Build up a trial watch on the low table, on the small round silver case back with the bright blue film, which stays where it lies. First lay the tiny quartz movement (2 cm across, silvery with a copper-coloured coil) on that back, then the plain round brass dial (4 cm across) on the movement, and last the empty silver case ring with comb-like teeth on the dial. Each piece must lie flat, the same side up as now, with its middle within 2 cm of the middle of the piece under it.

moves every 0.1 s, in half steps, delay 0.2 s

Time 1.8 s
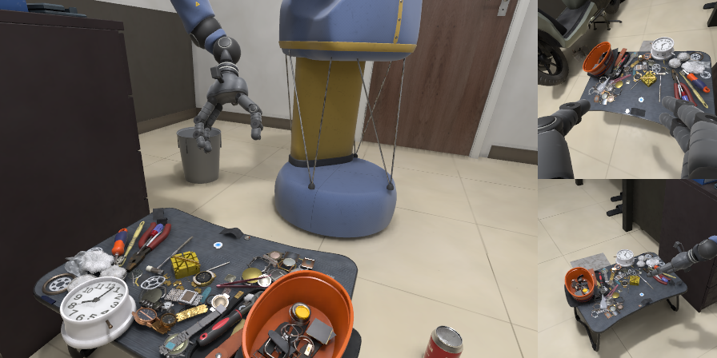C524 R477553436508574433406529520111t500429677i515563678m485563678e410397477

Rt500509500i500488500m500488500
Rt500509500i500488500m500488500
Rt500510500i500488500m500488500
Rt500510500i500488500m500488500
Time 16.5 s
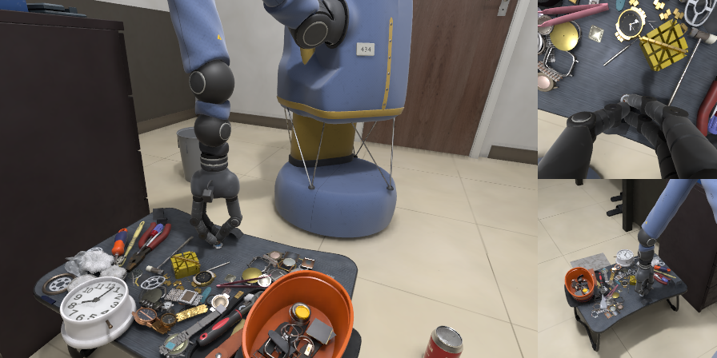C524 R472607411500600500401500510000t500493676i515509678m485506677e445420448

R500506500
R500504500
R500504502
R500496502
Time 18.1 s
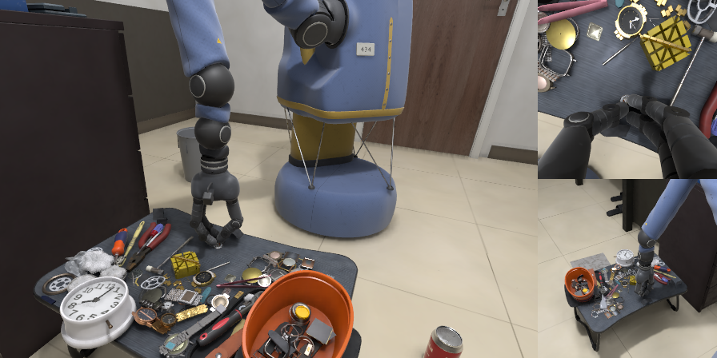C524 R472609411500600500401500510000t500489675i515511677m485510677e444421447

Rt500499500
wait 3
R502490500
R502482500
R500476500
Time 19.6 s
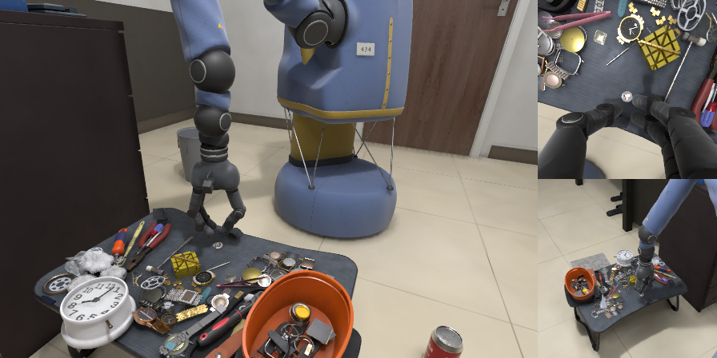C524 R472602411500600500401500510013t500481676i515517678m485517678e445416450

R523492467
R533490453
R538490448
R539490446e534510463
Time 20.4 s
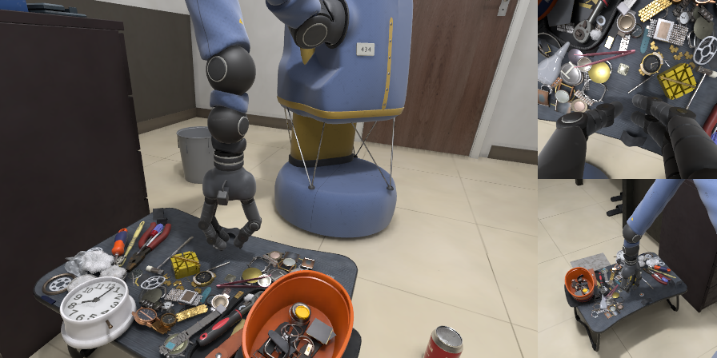C524 R483600395500600501401500510013t500481676i515517678m485517678e454417442

R531506458
R522508469
R514506479
R509500490
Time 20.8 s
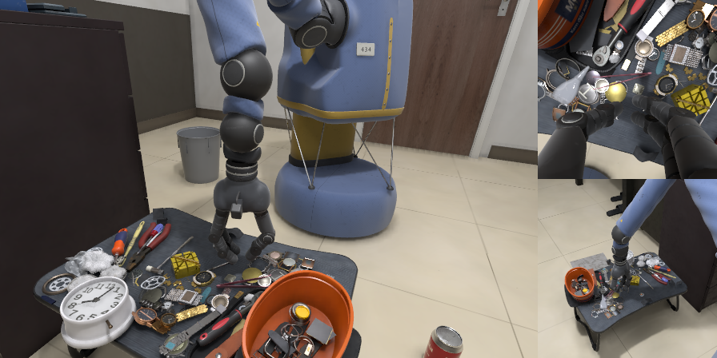C524 R490602385500600500401500510013t500481676i515517678m485517678e460419435

hold
hold
hold
hold
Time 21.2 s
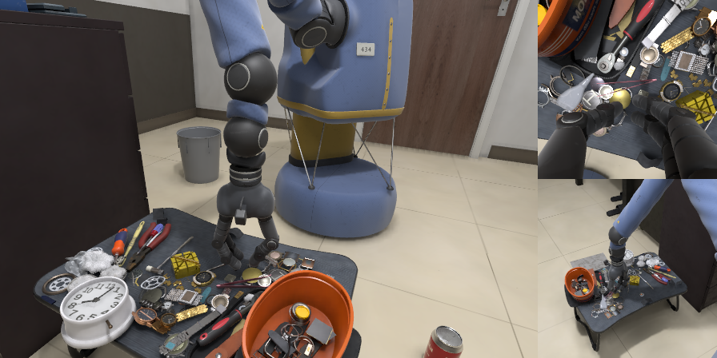C524 R491603383500600500401500510013t500481676i515517678m485517678e462421433

hold
hold
R498496501
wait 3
R500498500
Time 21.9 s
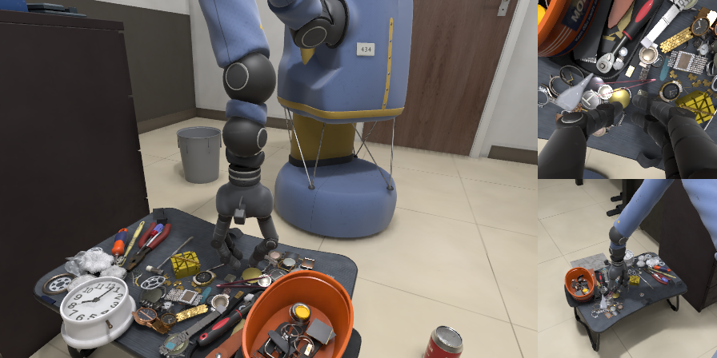C524 R491602383500600500401500510013t500481676i515517678m485517678e462421434

R499502496
R500506494
R500506494
R500506498
R500508500
R500510502
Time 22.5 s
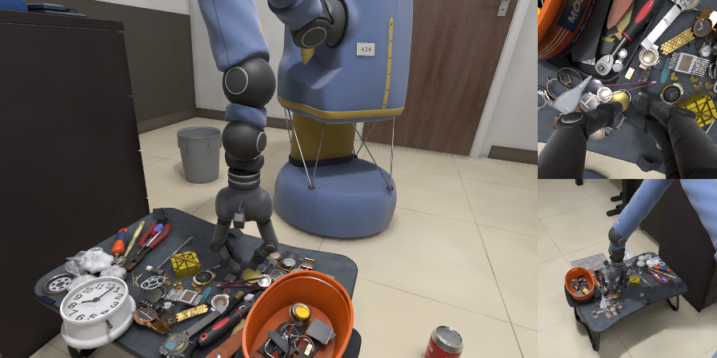C524 R490604382500600500401500510013t500481676i515517678m485517678e462422432

R500508500
R502504500
R502504500
R500504502
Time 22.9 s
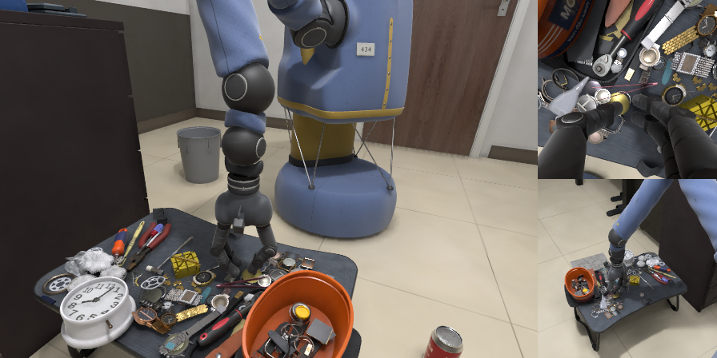C524 R490607382500600500401500510013t500481676i515517678m485517678e462424431

R500504502
R500496500
hold
hold
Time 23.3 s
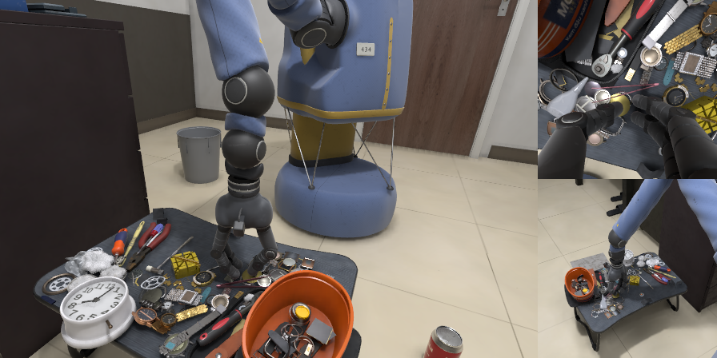C524 R491608382500600500401500510013t500482676i515517678m485517678e462425431

hold
hold
hold
hold
R500498502
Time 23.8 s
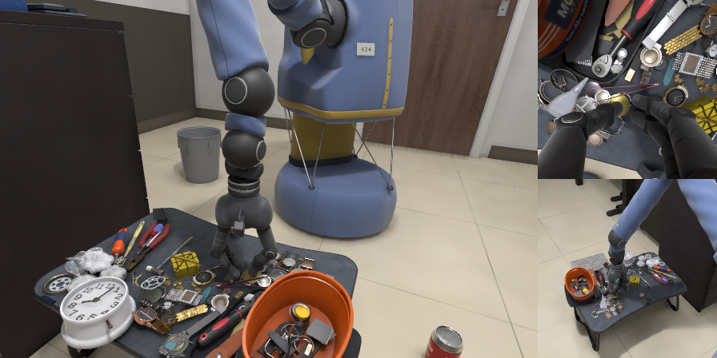C524 R490608381500600500401500510013t500481676i515517678m485517678e462425431

hold
R498498501
R495500503
R493498502t500500501
R491498504
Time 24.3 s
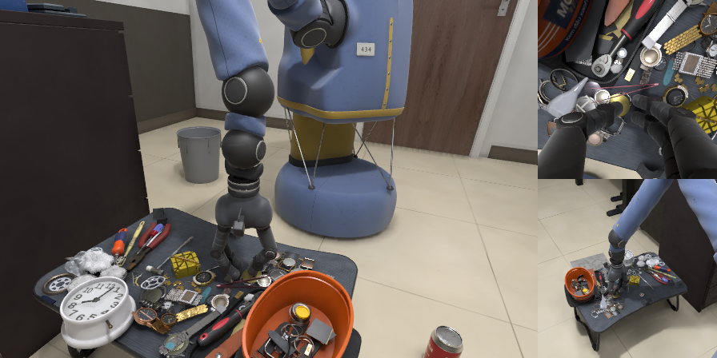C524 R490608382500600500401500510013t500481676i515517678m485517678e462425431

R489498503
R487498503
R487500503
R487498503
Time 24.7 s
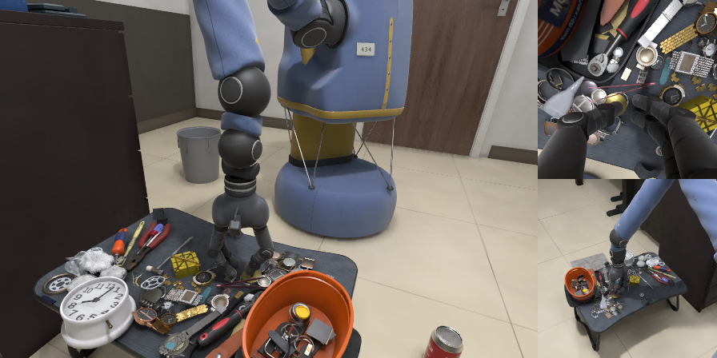C524 R488608382500600500401500511013t500481677i515517678m485517678e461425432

R489498503
hold
R498498501t500500499
hold
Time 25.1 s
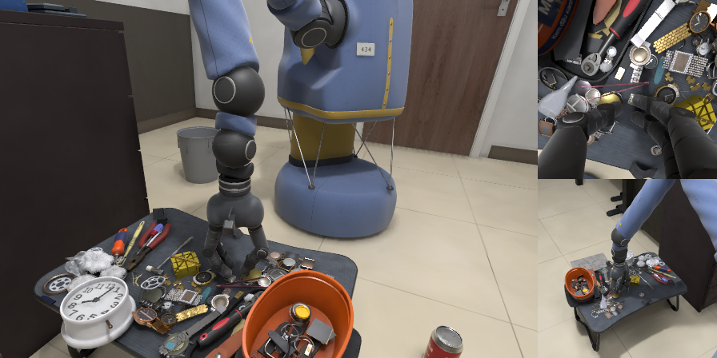C524 R486608382500600500401500510013t500481677i515517678m485517678e460425433

hold
hold
R500490500t500497500i500503500m500503500
R502486500t500490500i500509500m500509500
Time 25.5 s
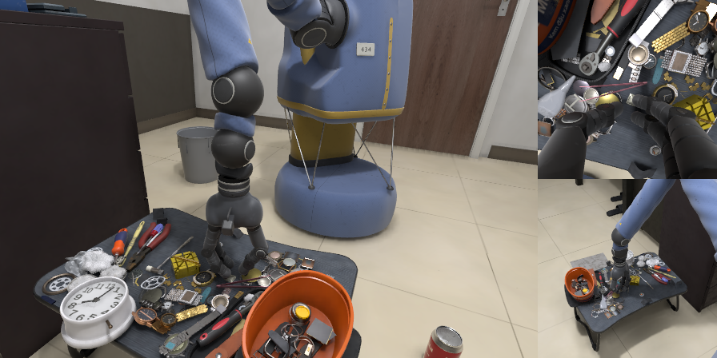C524 R486608382500600500401500510013t500482676i515517678m485517678e460425433

R508484500
R514486502t500494500
R518490503500498500500
R520494503
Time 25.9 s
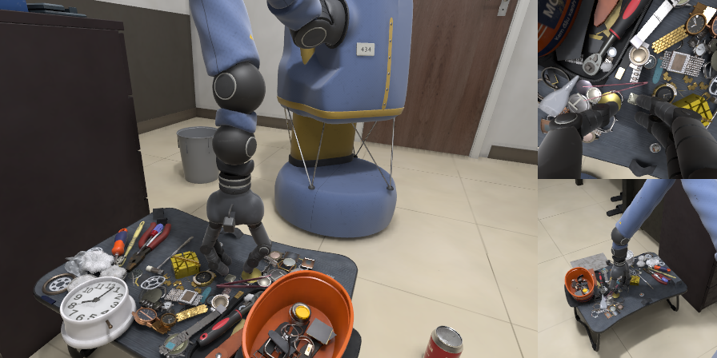C524 R487606382500600500401500510030t500472676i515525678m485525678e460423433

R518496503
R514496502
R508498500
hold
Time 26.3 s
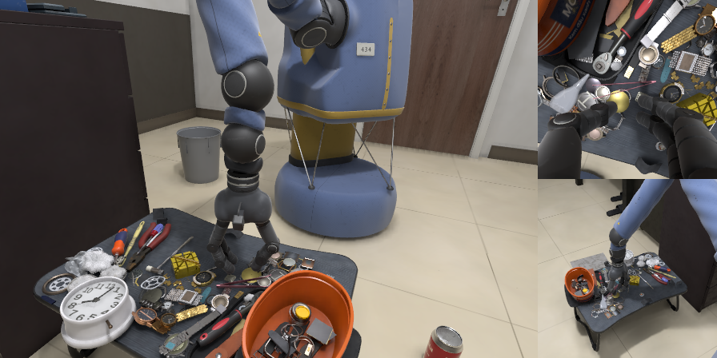C524 R490605383500600500400500510031t500472676i515526678m485526678e462423432

hold
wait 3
R502496500
hold
hold
